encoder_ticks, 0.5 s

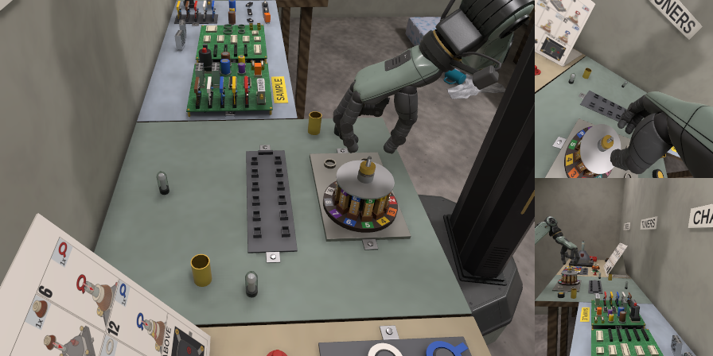R joints -69 8 118 -38 -109 55, 345 375 147, 0 0 -100, 100 -7 0, 42, tips 19 26 149, 31 86 150, 8 87 150, -13 48 79. Torso joints 670. Camera 454 967 572, 9 -74 -66, -99 -12 1
1265,2135,3395,1621,809,2672,42,19,26,149,31,86,150,8,87,150,-13,48,79,670

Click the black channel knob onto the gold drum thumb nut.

1353,2017,3457,1600,791,2784,42,19,25,149,31,86,150,8,87,150,-13,48,79,670
